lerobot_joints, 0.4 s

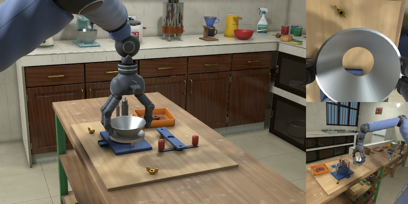R joints 135 38 -124 119 -71 28 -12, 657 -214 148, 0 0 -100, -100 6 0, 110, tips 0 -70 177, 15 62 178, -15 62 178. Torso joints 549. Base. Camera 206 -1338 616, 41 86 -30, 90 -43 2
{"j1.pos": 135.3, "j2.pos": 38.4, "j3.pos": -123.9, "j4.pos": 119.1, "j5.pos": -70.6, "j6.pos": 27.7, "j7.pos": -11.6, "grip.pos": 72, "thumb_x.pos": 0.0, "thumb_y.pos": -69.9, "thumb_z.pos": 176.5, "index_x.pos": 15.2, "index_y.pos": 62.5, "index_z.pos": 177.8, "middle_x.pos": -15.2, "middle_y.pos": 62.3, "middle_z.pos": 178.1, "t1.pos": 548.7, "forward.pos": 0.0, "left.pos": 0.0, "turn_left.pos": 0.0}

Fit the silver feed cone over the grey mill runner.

{"j1.pos": 138.3, "j2.pos": 31.9, "j3.pos": -121.0, "j4.pos": 112.9, "j5.pos": -72.1, "j6.pos": 35.1, "j7.pos": -11.7, "grip.pos": 62, "thumb_x.pos": 0.0, "thumb_y.pos": -56.6, "thumb_z.pos": 177.8, "index_x.pos": 15.2, "index_y.pos": 52.8, "index_z.pos": 178.6, "middle_x.pos": -15.2, "middle_y.pos": 52.6, "middle_z.pos": 179.0, "t1.pos": 547.8, "forward.pos": -0.1, "left.pos": -0.1, "turn_left.pos": 0.0}
